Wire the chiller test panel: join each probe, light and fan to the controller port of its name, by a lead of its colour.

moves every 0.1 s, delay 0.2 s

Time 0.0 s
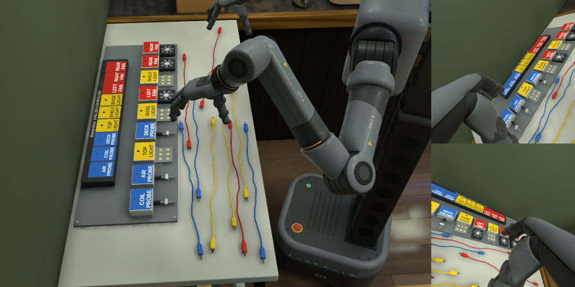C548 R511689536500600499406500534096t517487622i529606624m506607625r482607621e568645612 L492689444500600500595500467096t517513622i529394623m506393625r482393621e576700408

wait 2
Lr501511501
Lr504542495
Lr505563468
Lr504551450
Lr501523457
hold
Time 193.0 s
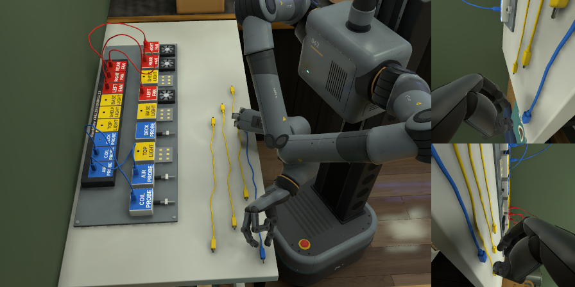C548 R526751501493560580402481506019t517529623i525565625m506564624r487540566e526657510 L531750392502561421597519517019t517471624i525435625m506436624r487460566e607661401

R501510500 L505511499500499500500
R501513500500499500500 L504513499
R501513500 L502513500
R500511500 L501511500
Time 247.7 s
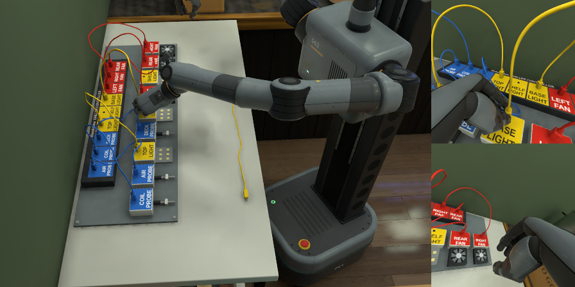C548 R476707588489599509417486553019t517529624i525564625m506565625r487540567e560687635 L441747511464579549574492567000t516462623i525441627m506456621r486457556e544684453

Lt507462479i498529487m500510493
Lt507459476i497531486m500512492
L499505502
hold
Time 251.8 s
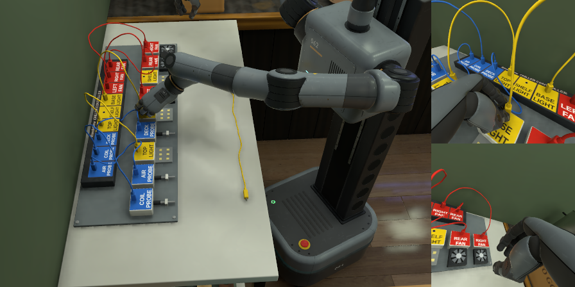C548 R476707588489599509417486553019t517529624i525564625m506565625r487540567e560687635 L442748512454579540557492582000t516458622i525438627m506458619r486457556e543683460

Lt507464480i497533486m500509494r500499498
Lt505470486i498529489m500506497
Lt504477490i498525491m500503499
Li498526491m500504498r500500501
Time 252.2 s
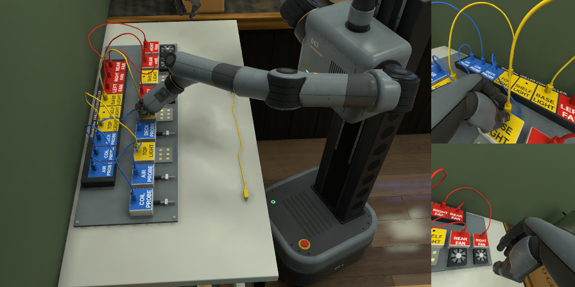C548 R476707588489599509417486553019t517529624i525564625m506565625r487540567e560687635 L442749512454580540557492582000t516458622i525438628m506458620r486457555e543682460

hold
hold
L500500499498500498500
L500499499497500497500
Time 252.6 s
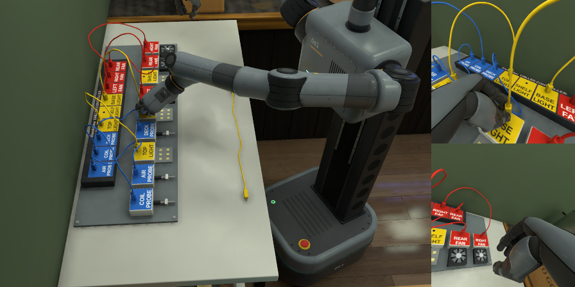C548 R476707588489599509417486553019t517529624i525564625m506565625r487540567e560687635 L442749512454580540557492582000t517459623i525438628m506458620r486457556e543682460

L500501500497500498500
L500504500499500499500
L500506499
L500507499t504472487i498529490m500506497
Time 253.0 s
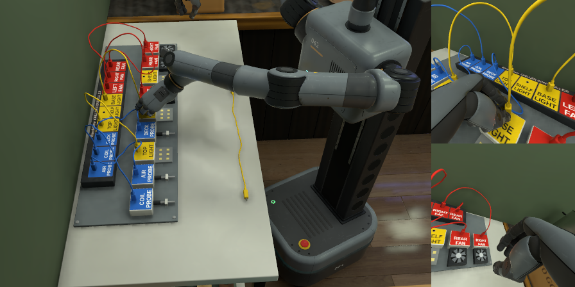C548 R476707588489599509417486553019t517529624i525564625m506565625r487540567e560687635 L442749512457582537557492582000t517459623i525438628m506458620r486456556e543683462

Lt505468483i497531488m500508495
L499506500t506463479i497534486m500510493
Lt507459475i497536485m500511492
Lt508455471i497538483m500513490
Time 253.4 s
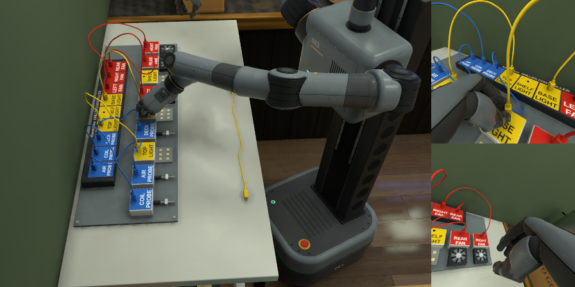C548 R477707588489599509417486553019t517529624i525564625m506565625r487540567e560687635 L443750512457582538557492582000t517459623i525439628m506459620r486456556e543683462

Lt509453468i497539481m500514489
hold
hold
hold
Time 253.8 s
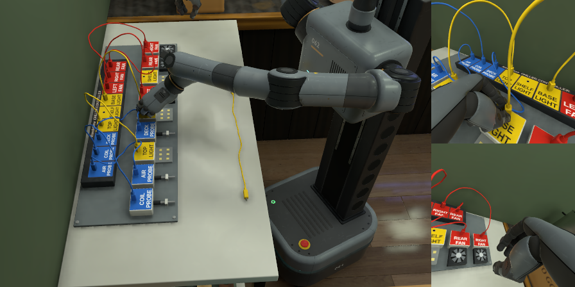C548 R477707588489599509417486553019t517529624i525564625m506565625r487540567e560687635 L442750512457582538557492582000t516459623i525439627m506460620r486456556e543683462

L499506500499505499500
L498507499499510499500
L498507499500514500500
L498507499500516500500
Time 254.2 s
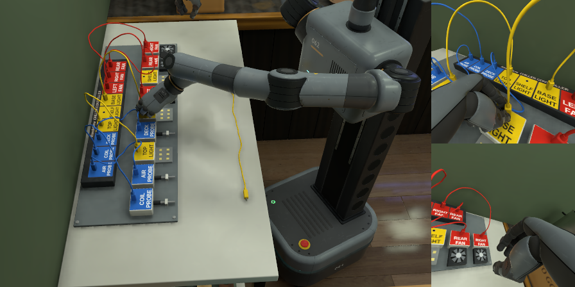C548 R477707588489599509417486553019t517529624i525564625m506565625r487540567e560687635 L442750512459582540562493578000t516459623i525439627m506460620r486456556e543684460

L497507498500518499500
L497507499500516499500
L499507501500504500500
L500507502500491499500
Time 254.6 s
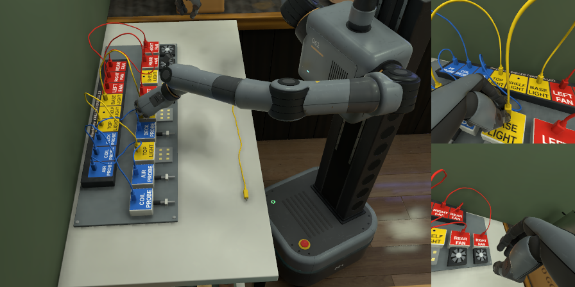C548 R477707588489599509417486553019t517529624i525564625m506565625r487540567e560687635 L442750511470582549579492561000t516459623i525439627m506460620r486456556e544686453

L501508504500484499500
L501508504500482499500
L501508503499482499500
L501508504499482499500
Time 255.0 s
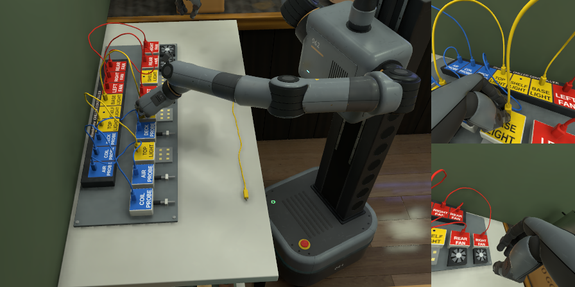C548 R477707588489599509417486553019t517529624i525564625m506565625r487540567e560687635 L442750512461582543566492575000t516459623i525439627m506460620r486456556e544684458

L500508504500482499500
L500508504500485499500
L499508501500497499500e499510503
L498508499500509499500
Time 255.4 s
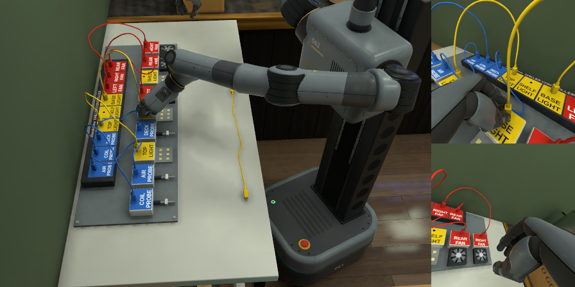C548 R477707588489599509417486553019t517529624i525564625m506565625r487540567e560687635 L443750512452582533548492588000t516459623i525439627m506460620r486456556e543684465

L498508498500516499500
L498507498499518499500
L498507499499518499500
L497507499500518499500
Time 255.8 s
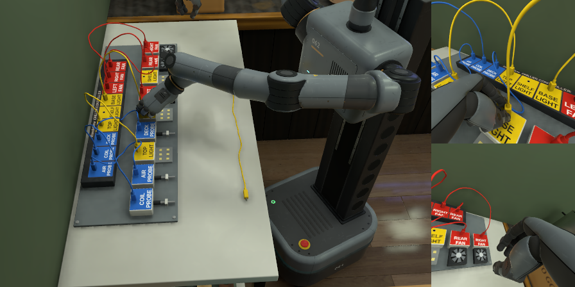C548 R477707588489599509417486553019t517529624i525564625m506565625r487540567e560687635 L443750512458582540561493579000t516459623i525439627m506460620r486456556e543685459

L497507498500518499500
L498507498500516500500
L499507500500504500500
L500507502500491499500
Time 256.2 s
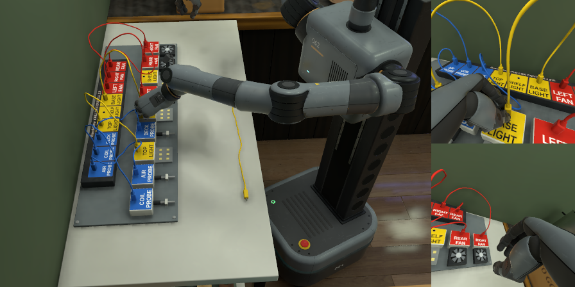C548 R477707588489599509417486553019t517529624i525564625m506565625r487540567e560687635 L442751511470582549578493562000t516459623i525439627m506460620r486456556e544688452

L501508504500484499500
L501508504500482499500
L501508503499482499500
L501508503499482499500
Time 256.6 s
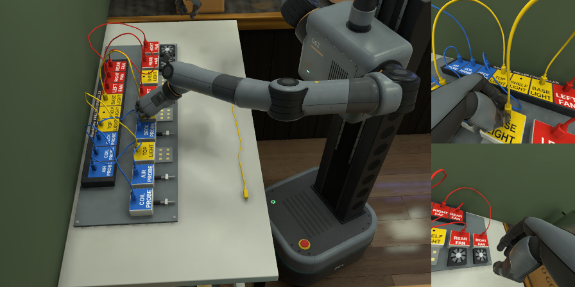C548 R477707588489599509417486553019t517529624i525564625m506565625r487540567e560687635 L442751512461582543566492575000t516459623i525439627m506460620r486456556e544686457

L501508504500482499500
L500508504500485499500e499509522
L499507502500497499500e499512503
L498507500500509499500
